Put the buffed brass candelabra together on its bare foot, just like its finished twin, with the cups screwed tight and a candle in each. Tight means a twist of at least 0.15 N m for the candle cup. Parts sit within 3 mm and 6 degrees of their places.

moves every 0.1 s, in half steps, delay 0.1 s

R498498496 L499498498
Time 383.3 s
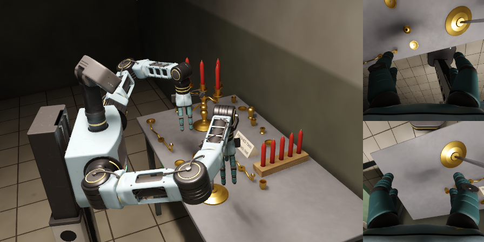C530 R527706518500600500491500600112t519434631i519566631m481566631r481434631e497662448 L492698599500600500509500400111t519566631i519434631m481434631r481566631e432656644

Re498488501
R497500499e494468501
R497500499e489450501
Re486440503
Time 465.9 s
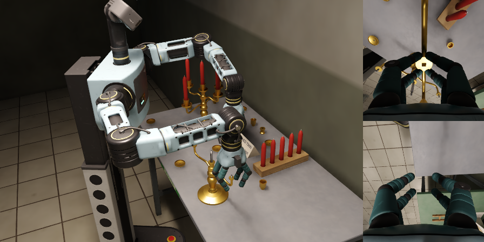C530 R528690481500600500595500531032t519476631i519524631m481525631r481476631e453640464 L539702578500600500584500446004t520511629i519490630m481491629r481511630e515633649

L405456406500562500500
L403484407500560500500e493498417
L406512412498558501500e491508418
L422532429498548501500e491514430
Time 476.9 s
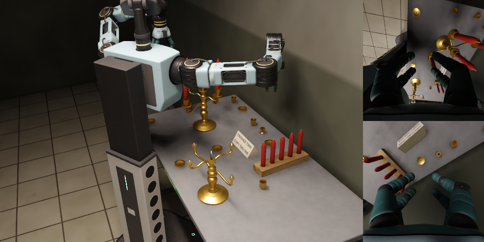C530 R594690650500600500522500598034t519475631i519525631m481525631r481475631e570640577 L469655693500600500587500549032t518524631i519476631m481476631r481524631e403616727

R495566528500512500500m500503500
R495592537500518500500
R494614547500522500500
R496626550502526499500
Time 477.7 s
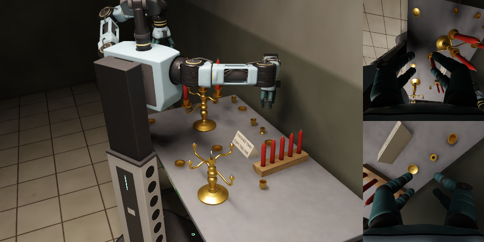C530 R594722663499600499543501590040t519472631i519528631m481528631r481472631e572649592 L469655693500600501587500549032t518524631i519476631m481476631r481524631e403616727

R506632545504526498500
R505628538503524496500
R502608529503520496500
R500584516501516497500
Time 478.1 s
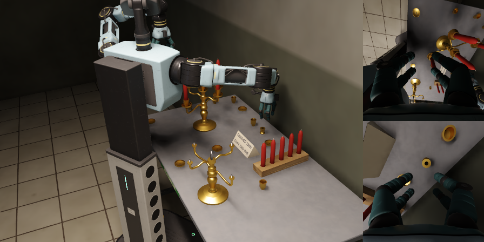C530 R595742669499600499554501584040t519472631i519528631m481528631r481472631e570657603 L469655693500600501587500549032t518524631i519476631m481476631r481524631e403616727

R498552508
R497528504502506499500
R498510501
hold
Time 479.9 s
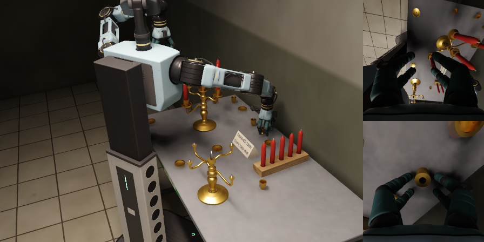C530 R595762671501600500556500583040t519472631i519528631m481528631r481472631e565668612 L469655693500600500587500549032t518524631i519476631m481476631r481524631e403616727

Rt500505500i500495500m500495500r500505500
hold
Rt500505500i500495500m500495500r500505500
Rt500505500i500495500m500495500r500505500
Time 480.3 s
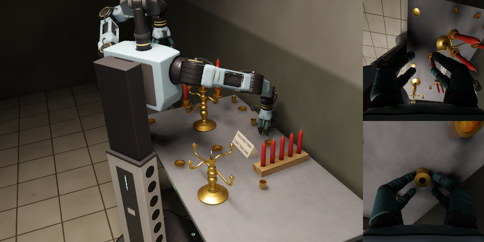C530 R595762671501600500556500583031t519477631i519524631m481524631r481476631e565668612 L469655693500600500587500549032t518524631i519476631m481476631r481524631e403616727

Rt500504500i500495500m500495500r500505500
Rt500505500i500495500m500495500r500505500
Rt500504500i500495500m500495500r500505500
Rt500505500i500495500m500495500r500505500
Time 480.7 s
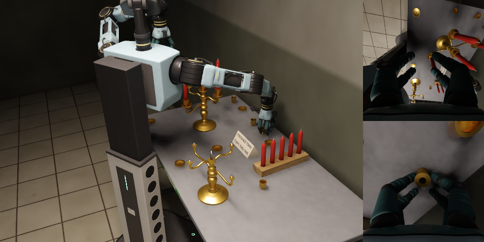C530 R595762671501600500556500583020t519482631i519518631m481518631r481482631e565668612 L469655693500600500587500549032t518524631i519476631m481476631r481524631e403616727

Rt500502500i500495500m500495500r500505500
Rt500499500i500501500m500495500r500505500
Rm500495500r500505500
Rm500495500r500505500
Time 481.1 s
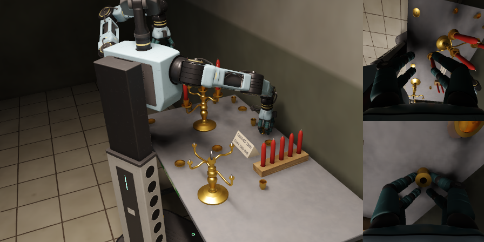C530 R595762671501600500556499583020t519482631i519518631m481512631r481488631e565668612 L469655693500600500587500549032t518524631i519476631m481476631r481524631e403616727

Rm500495500r500505500
Rm500495500r500505500
Rm500495500r500505500
Rt500504499i500494498m500496498r500504498
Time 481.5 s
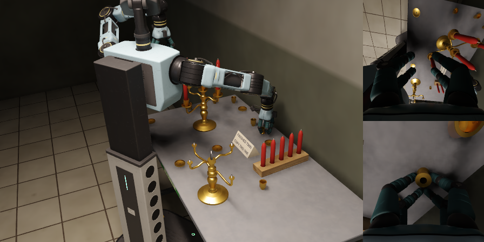C530 R595762671501600500556500583021t519482631i519518631m481507631r481493631e565668612 L469655693500600500587500549032t518524631i519476631m481476631r481524631e403616727

Rt500509497i500486495m500489494r500511494
Rt500501500i500499500m500498499r500502499
Rt500504499i500493498m500492497r500508497
Rt500509497i500486495m500485493r500515493
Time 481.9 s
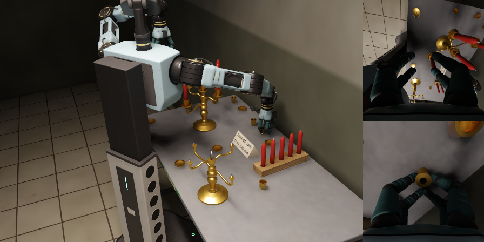C530 R595762671501600500556500583018t519483631i519517631m481506631r481494631e565668612 L469655693500600500587500549032t518524631i519476631m481476631r481524631e403616727

R499494498t500513495i500481492m500480490r500520490
R499478498
R496456497
R495420496i500482492
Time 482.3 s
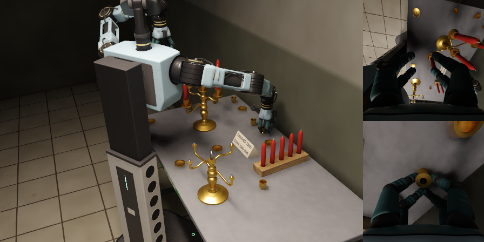C530 R595760671501600500556499583015t519485630i519516631m481505631r481495631e565666611 L469655693500600500587500549032t518524631i519476631m481476631r481524631e403616727

R490388494
R484364491501498502500
R474354487e526432444
R459354479499496503500e521432438
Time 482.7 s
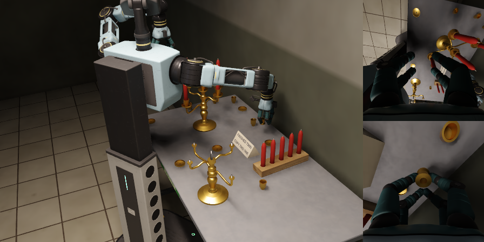C530 R594742670501600501555499583015t519485630i519515631m481505631r481495631e570657602 L469655693500600500587500549032t518524631i519476631m481476631r481524631e403616727

R443358472
R421374461498496501500
R403390453
R389404447
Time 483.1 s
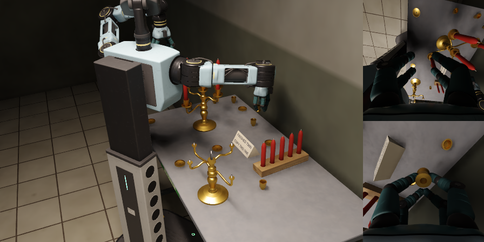C530 R584722665501600501554498584015t519485630i519515631m481505631r481495631e572648591 L469655693500600500587500549032t518524631i519476631m481476631r481524631e403616727

R381412442496498502500
R379416441497496504500
R378418439
R379420441
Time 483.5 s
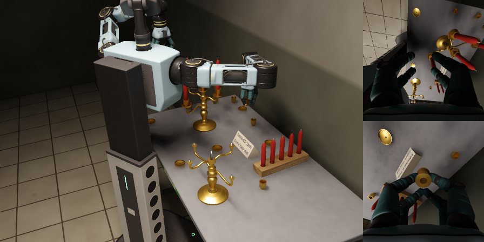C530 R566709657501600501552498585015t519485630i519515631m481505631r481495631e571645580 L469655693500600500587500549032t518524631i519476631m481476631r481524631e403616727

R384424443496498502500
R401436452496498502500e493480474
R422450463
R450468475
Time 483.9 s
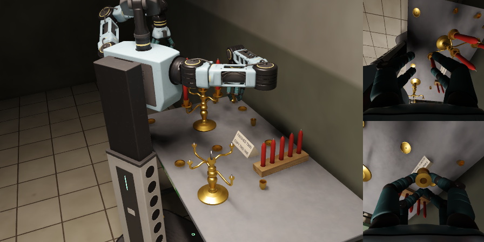C530 R551699649501600501551499586015t519485630i519515631m481505631r481495631e570642575 L469655693500600500587500549032t518524631i519476631m481476631r481524631e403616727

hold
hold
hold
hold
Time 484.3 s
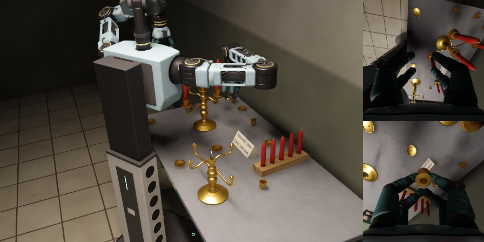C530 R547697647500600500551500586015t519485630i519515631m481505631r481495631e570641574 L469655693500600500587500549032t518524631i519476631m481476631r481524631e403615727

hold
B494498494
B482495484
B469491471
B457488461
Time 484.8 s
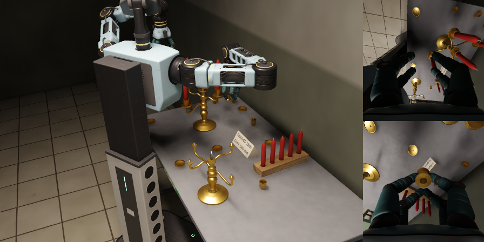C530 R547697642500600499554501584015t519485630i519515631m481505631r481495631e565641563 L470656690500600500589500546032t518524631i519476631m481476631r481524631e405615723

B447485452
B440484446
B437483442
R499500503 B436483441
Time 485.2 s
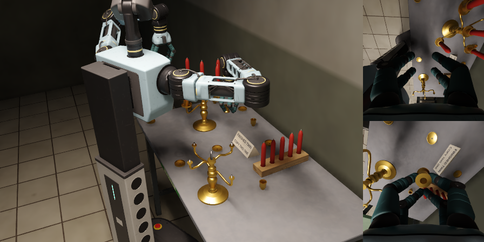C530 R540697605500600500565500576015t519485630i519515631m481505631r481495631e547641524 L470655662500600501594500533032t518524631i519476631m481476631r481524631e411615706

B438484442
B442485447
B450487454
B461489464
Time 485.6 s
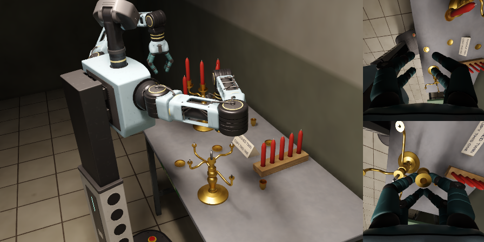C530 R527697567500600500576500565015t519485630i519515631m481505631r481495631e522641487 L467655635500600501598500518032t518524631i519476631m481476631r481524631e416616687

B473492475
B486495487
hold
hold
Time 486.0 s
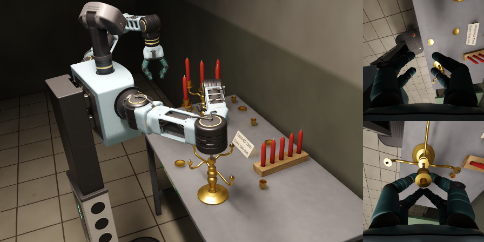C530 R519697552500600500580500560015t519485630i519515631m481505631r481495631e513641477 L464655624500600501599500512032t518524631i519476631m481476631r481524631e416616682

hold
hold
hold
hold
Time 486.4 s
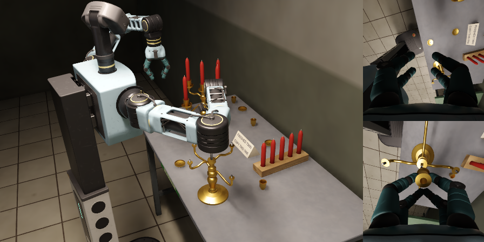C530 R520697553500600500580500560015t519485630i519515631m481505631r481495631e513641477 L465655625500600500599500512032t518524631i519476631m481476631r481524631e416615682

hold
hold
hold
hold
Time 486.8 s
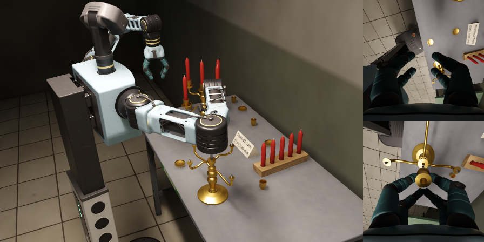C530 R520697553500600500580500560015t519485630i519515631m481505631r481495631e513641477 L465655625500600500599500512032t518524631i519476631m481476631r481524631e416615682

hold
R495514498501500497500
R493530499
R494546501501500497500
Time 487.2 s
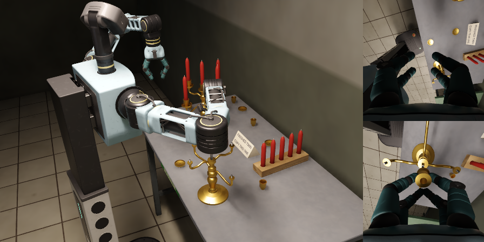C530 R520698553500600500580500560015t519485630i519515631m481505631r481495631e513642477 L465655625500600500599500512032t518524631i519476631m481476631r481524631e416615682

R496550500
R496544500
R496542497
R497548499
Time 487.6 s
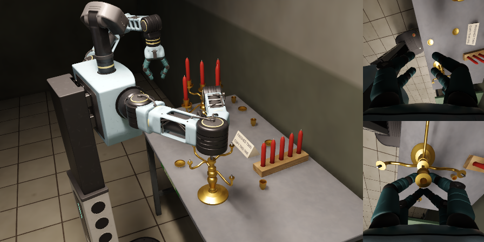C530 R520705553501600500580499560015t519485630i519515631m481505631r481495631e513644477 L465655625500600500599500512032t518524631i519476631m481476631r481524631e416615682

R497560499
R497558499
R497546499
R497528499
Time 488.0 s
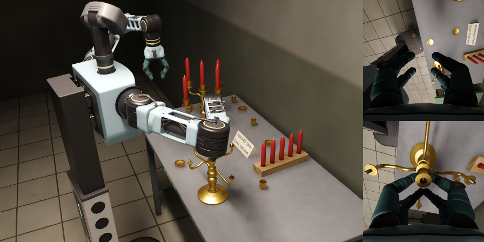C530 R520714553501600500580499560015t519485630i519515631m481505631r481495631e514646478 L465655625500600500599500512032t518524631i519476631m481476631r481524631e416615682

hold
hold
hold
hold
